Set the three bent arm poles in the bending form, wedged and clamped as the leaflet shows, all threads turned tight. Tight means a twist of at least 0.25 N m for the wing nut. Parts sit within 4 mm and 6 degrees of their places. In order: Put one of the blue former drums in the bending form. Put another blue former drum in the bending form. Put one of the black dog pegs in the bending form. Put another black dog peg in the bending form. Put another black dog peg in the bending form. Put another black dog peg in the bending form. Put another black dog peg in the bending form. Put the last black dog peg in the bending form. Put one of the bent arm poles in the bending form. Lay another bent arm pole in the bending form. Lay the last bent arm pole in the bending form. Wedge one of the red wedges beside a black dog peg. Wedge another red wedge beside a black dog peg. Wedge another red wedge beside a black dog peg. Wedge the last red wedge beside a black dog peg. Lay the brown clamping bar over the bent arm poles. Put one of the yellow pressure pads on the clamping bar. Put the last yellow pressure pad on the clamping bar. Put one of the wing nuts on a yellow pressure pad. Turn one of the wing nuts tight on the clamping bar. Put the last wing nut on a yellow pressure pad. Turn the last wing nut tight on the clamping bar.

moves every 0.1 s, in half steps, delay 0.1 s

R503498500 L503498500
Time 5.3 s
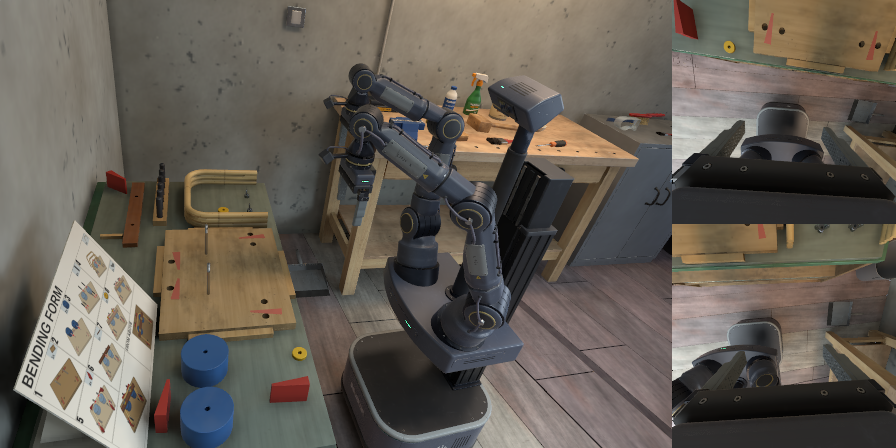C532 R532640574500600500469500595110e605609585 L531643491500600500469500595110e600617473

R503496500 L503496500
R503488500e500490500 L503490500e500490500
R503478500e500478500 L503478500e500478500
R501468499e500466500 L503468500e500466500
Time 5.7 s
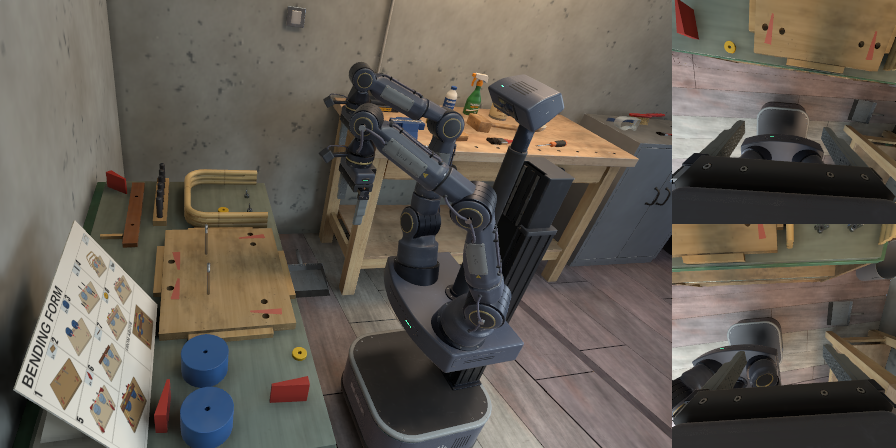C532 R532638574500600500469500595110e605608585 L531641491500600500469500595110e600616473

R501460499e500460500 L501460499e500460500
R503448500e497456500 L501450499e496456501
R503444500e496456501 L503444500e494458506
R503448500e496456501 L503446500e497458506
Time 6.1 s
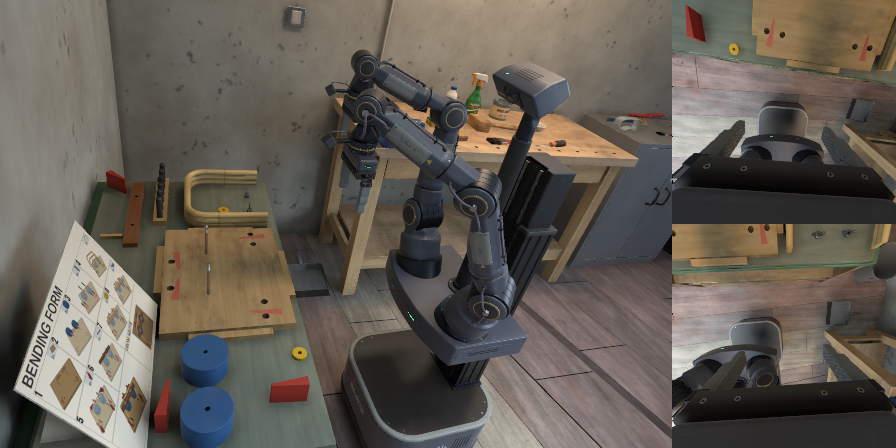C532 R532629574500600500469500595110e605600585 L531632491500600500469500595110e600608473

R503450500e497454500 L501448501e501454507
R503454500e500454500 L501454499e500454503
R501454499e500456500 L501454499e499456499
R501454499e500454500 L501454499e499456496
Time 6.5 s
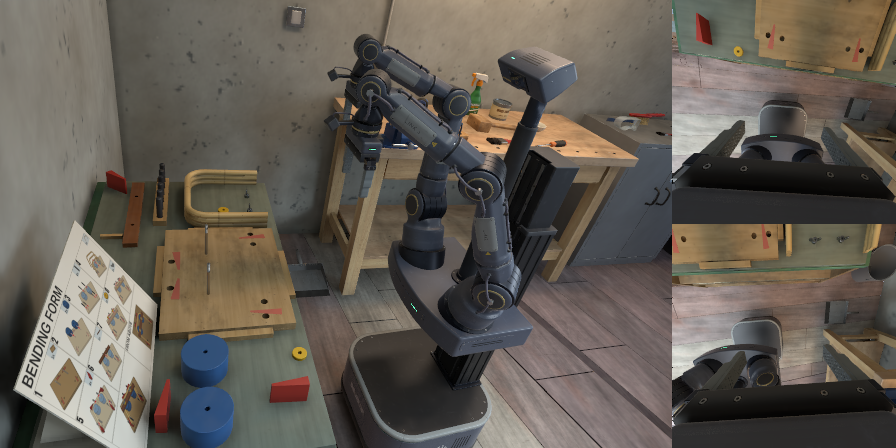C532 R532619574500600500469500595110e604591585 L531622491500600500469500595110e599599474

R503454500e500454500 L503454500e500454497
R503454500e500456500 L503452500e500454500
R503454500e500456500 L503452500e500456500
R503454500e500456500 L503454500e500456500
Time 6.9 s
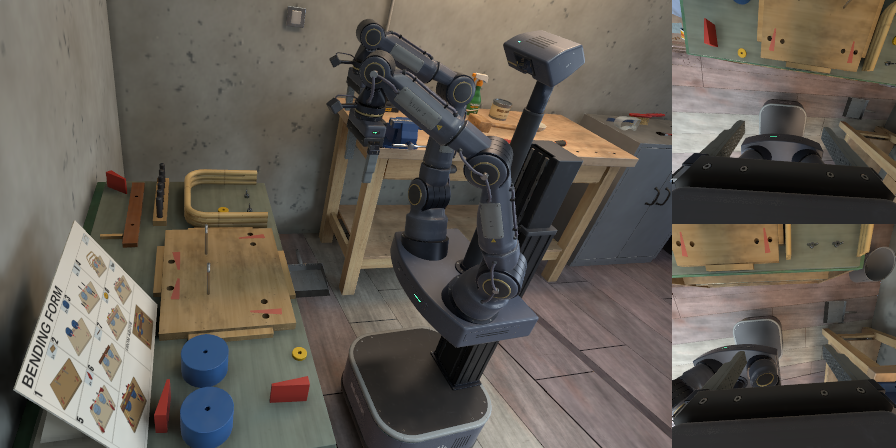C532 R532608574500600500469500595110e604579585 L531611491500600500469500595110e599587474

R503454500e500456500 L503456497e500458500
R504456499e500456500 L503456497e500458497
R504454499e500456500 L503454500e500458500
R503452500e499454499 L503452500e499456501
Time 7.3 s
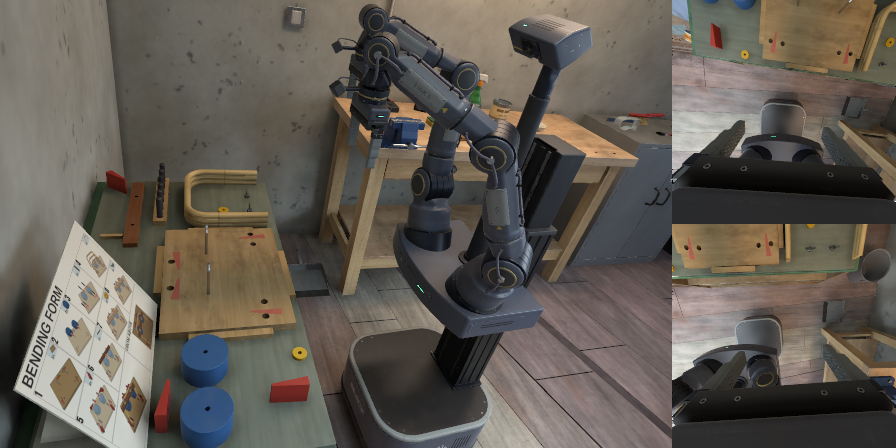C532 R532600574500600500469500595110e604572585 L531603491500600500469500595110e599580474

R503452500e499454499 L503452500e500454503
R501454499e500454500 L503454500e499456499
R501454499e500456500 L503454500e499456499
R503458500e501456501 L501458499e499456493
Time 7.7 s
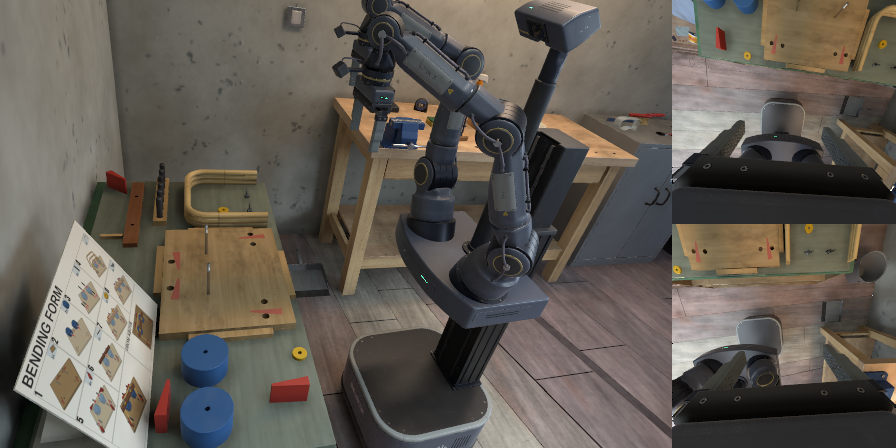C532 R532589574500600500469500595110e604560585 L531592491500600500469500595110e599568474

R503466500e506456500 L503466500e503454492
R504478499e504468499 L503478500e504466496
R504488499 L503488500e501484499
Le499500501
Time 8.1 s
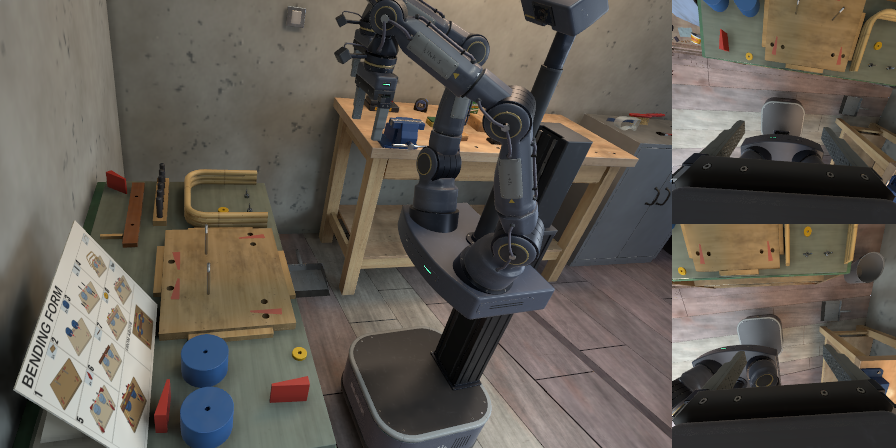C532 R532585573500600500469500595110e605553585 L531587491500600500469500595110e600561473

hold
hold
hold
hold
B500499502
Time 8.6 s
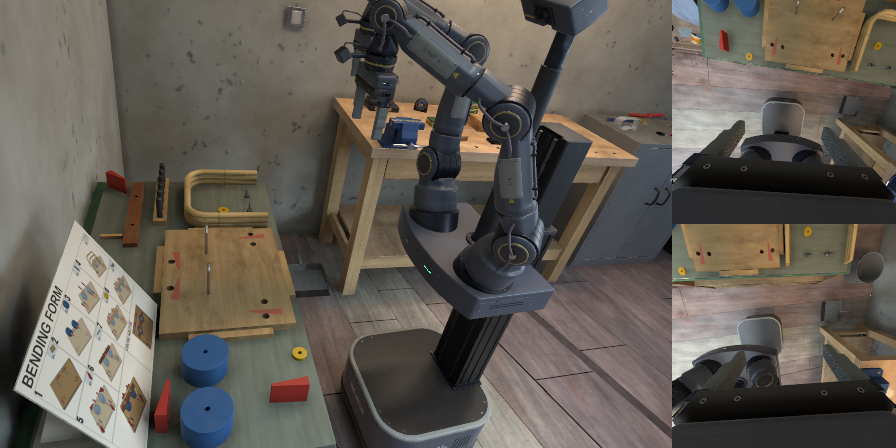C532 R532584574500600500469500595110e605553585 L531587491500600500469500595110e600561473

B501498508
B503496517
B505494525
B506492533
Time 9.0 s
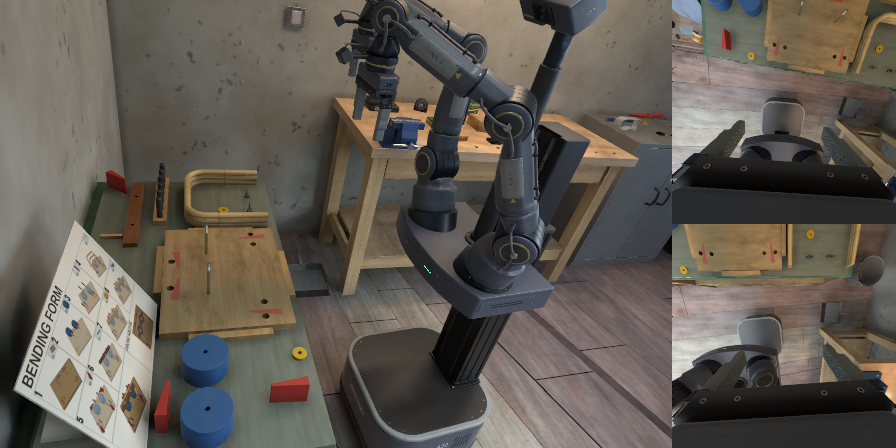C532 R530584571500600500466500594110e603553584 L532587489500600500466500594110e600561473

B507491540
B509489548
B510487554
B511486559
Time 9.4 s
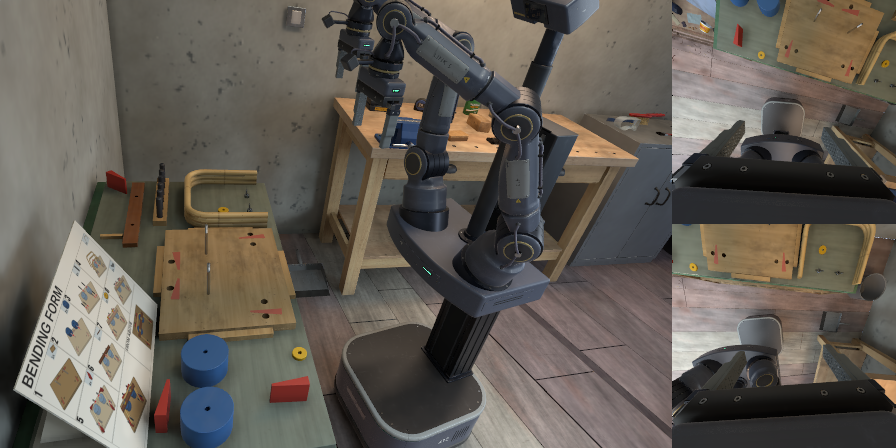C532 R521584560500600500454500589110e593553583 L533587479500600500455500589110e603561472

B513484566
B514484570
B514482575
B515482579
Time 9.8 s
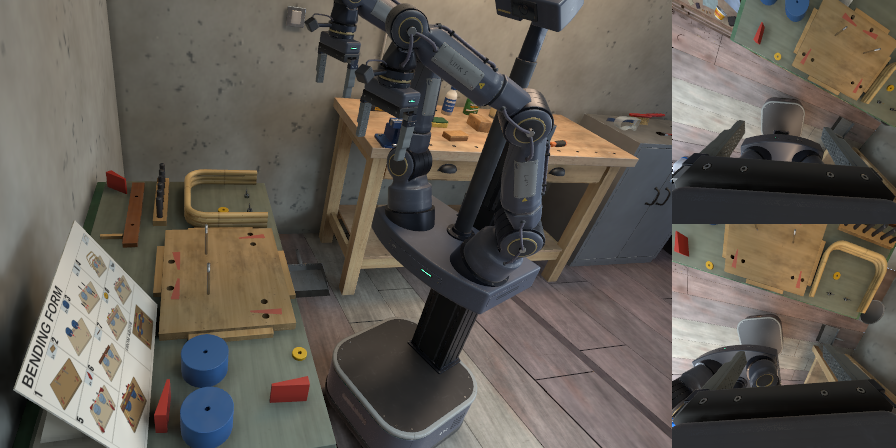C532 R510584542500600500438500579110e577553578 L537587464500600500438500579110e608561471

B515481581
B516481584
B516480586
B517480587
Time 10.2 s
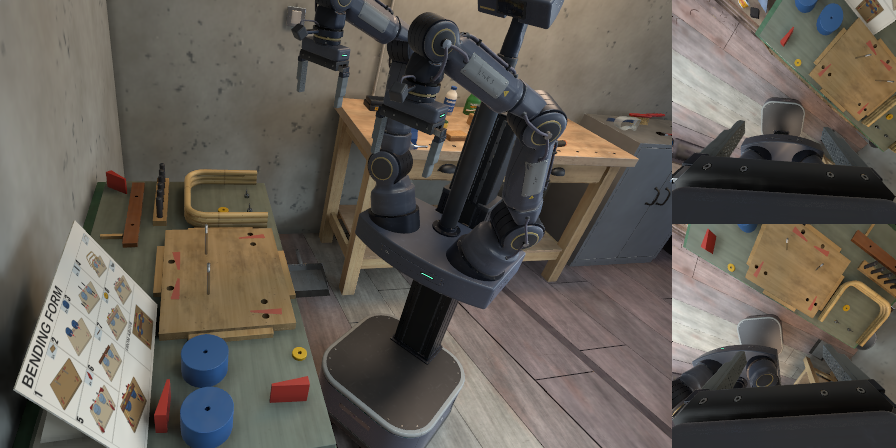C532 R502584517500600500421500562110e559553569 L547587448500600500421500562110e614561471

B517480587
B517480586
B516480585
B516481583
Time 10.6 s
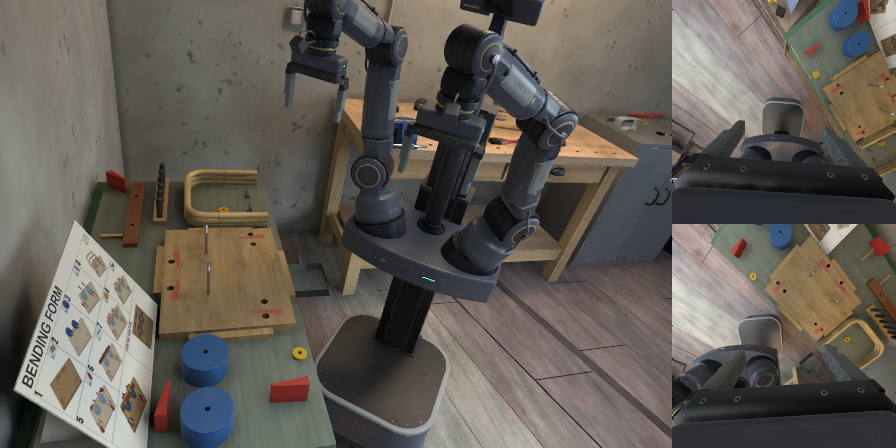C532 R500584490500600500408500540110e542553553 L561587434500600500408500540110e620561473

B515481580
B515482576
B514483572
B512485565
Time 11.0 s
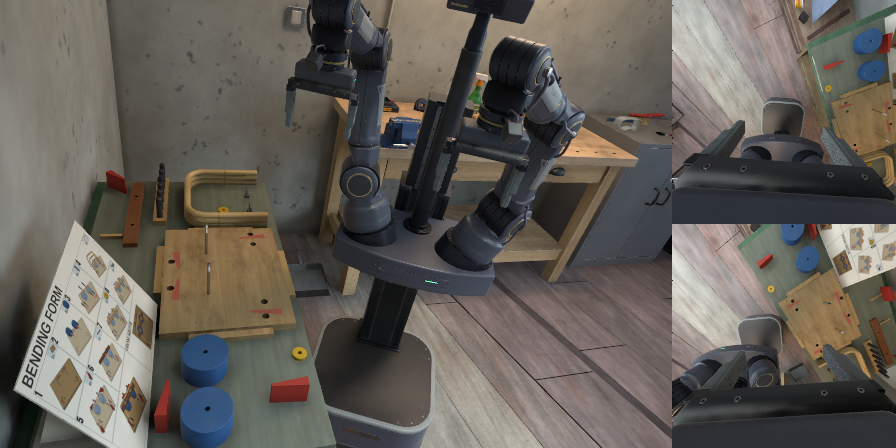C532 R505584465500600500402500518110e530553536 L576587425500600500402500518110e625561476

B511486561
B510487554
B509489547
B508490541
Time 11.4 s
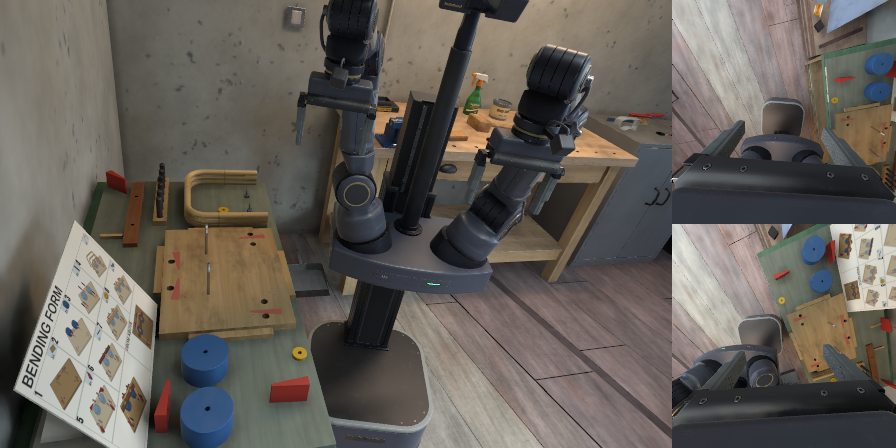C532 R513584446500600500400500499110e524553518 L591587420500600500400500499110e629561480

B506492532
B504494525
B503496518
B502498510
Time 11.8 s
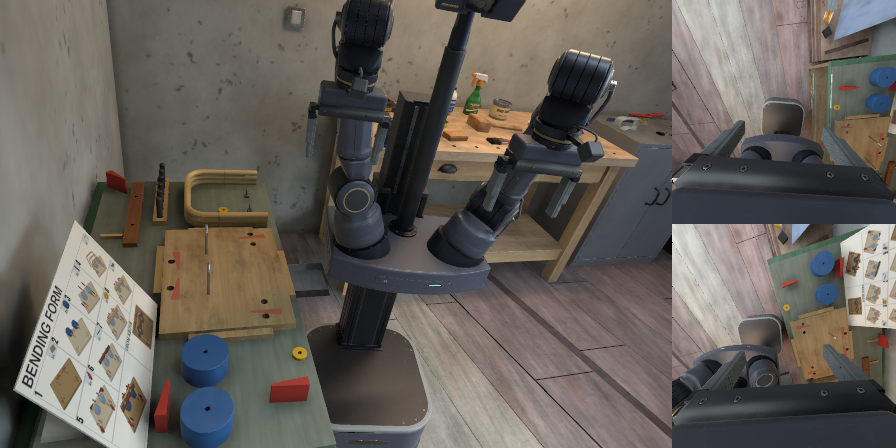C532 R516584439500600500400500492110e523553513 L596587419500600500400500492110e630561481

hold
hold
hold
R492512500500502500500
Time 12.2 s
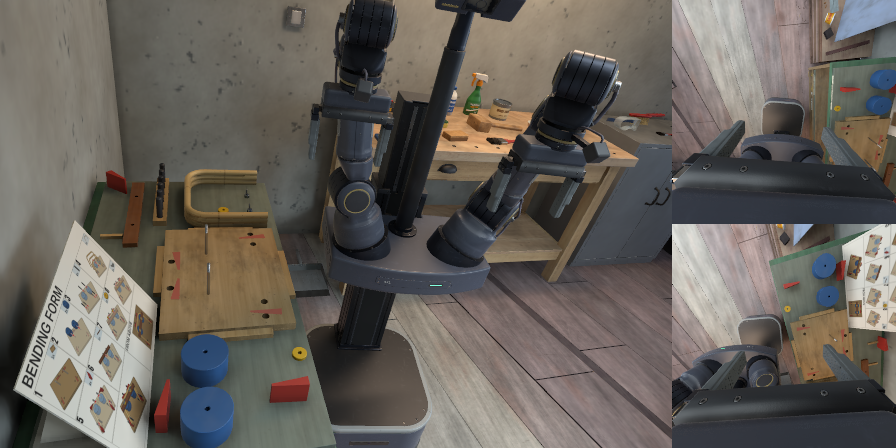C532 R517584438500600500400500491110e522553511 L597587419500600500400500491110e630561482

R479530493500504500500
R458558482500508500500
R442578475500512500500
R430596471500516500500
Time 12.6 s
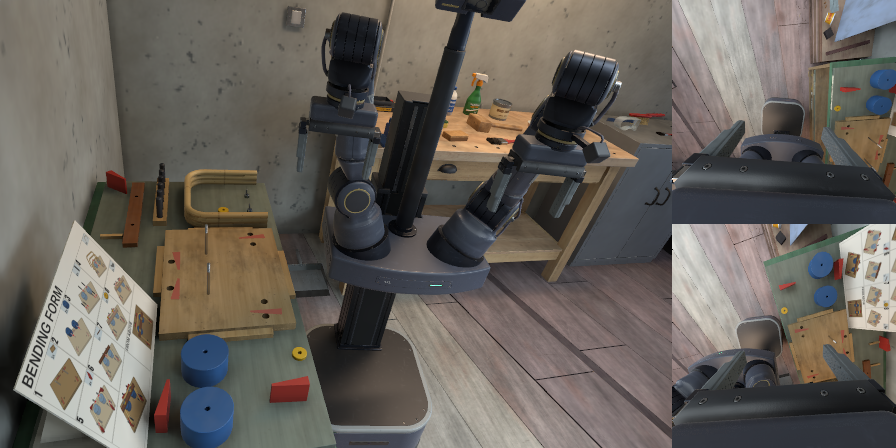C532 R511593435500600500400500495110e521553511 L597587418500600500400500491110e630561481

R428598469499516501500
R428596469499514501500
R433594468499514501500e369550474
R437598461497514500500
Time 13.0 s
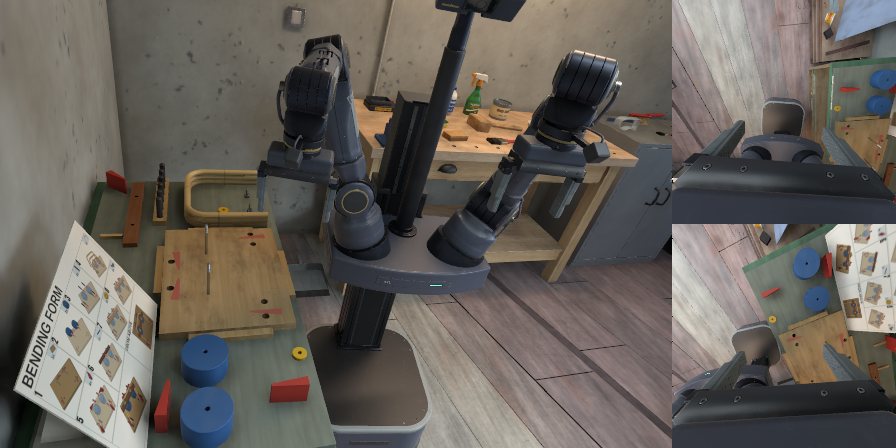C532 R496614428500600501400500506110e505557507 L597587418500600500400500491110e630561481

R444602454500514500500
R447606448500516500500
R451604444499516501500
R456604440499516501500e439570437
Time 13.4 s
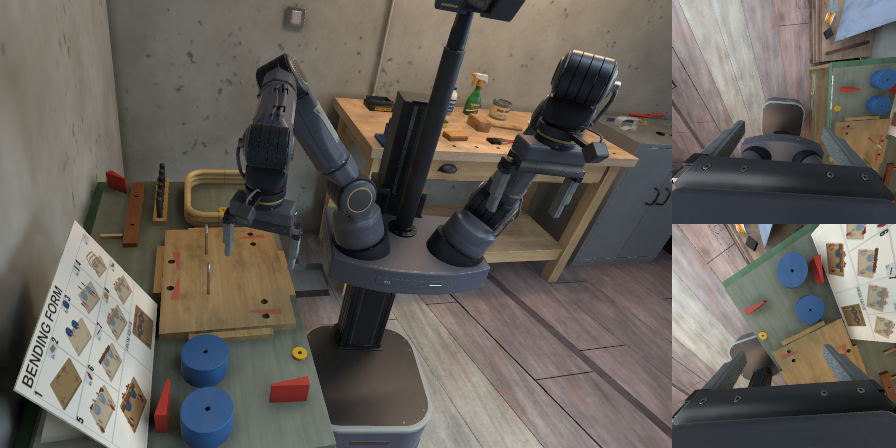C532 R483636418500600501401500517110e482570497 L597587418500600500400500491110e630561481

R463602436499516501500e446576430
R470600429499516501500
R476600426499516501500
R477602422497516500500
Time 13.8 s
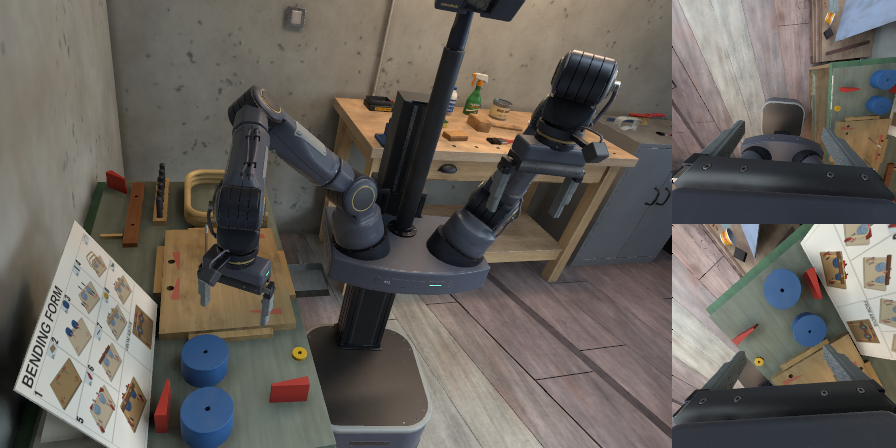C532 R476658404500600501404500528110e471585483 L597587418500600500400500491110e630561482

R478598423497516500500e490584421
R480598425499516501500e497588422
R483596430499514501500e507584427
R487586449499510501500e508572445
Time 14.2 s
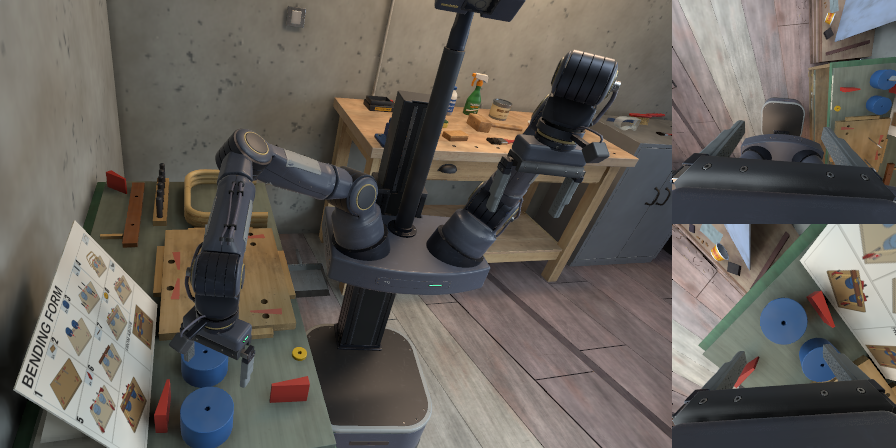C532 R471680387500600501408500538110e469603466 L597587418500600500400500491110e630561482

R492566474499506501500
R496544493
R499526501
R500512503
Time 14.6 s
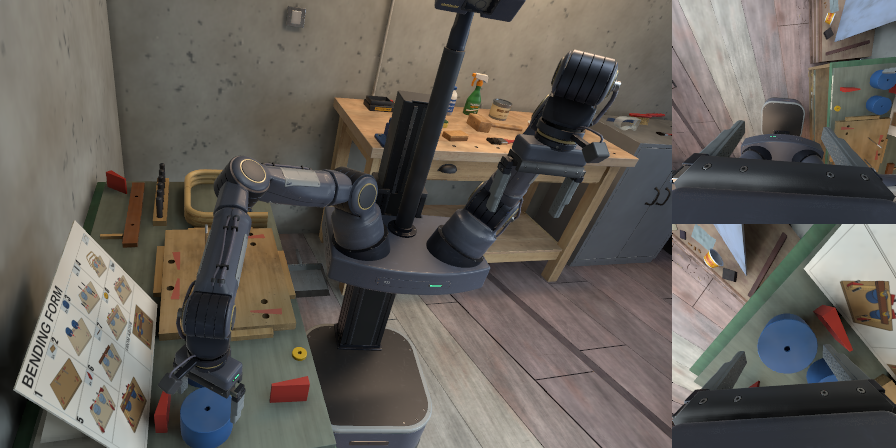C532 R470694382500600501409500542110e470614458 L597587418500600500400500491110e630561482

R501502501
hold
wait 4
R503494503
hold
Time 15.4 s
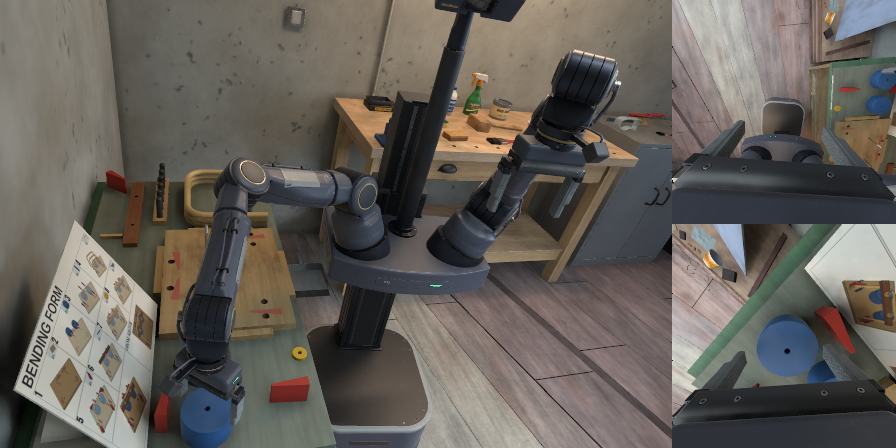C532 R470695382500600500409500542110e470615458 L597587418500600500400500491110e630561482

hold
hold
R500508506
R498522510
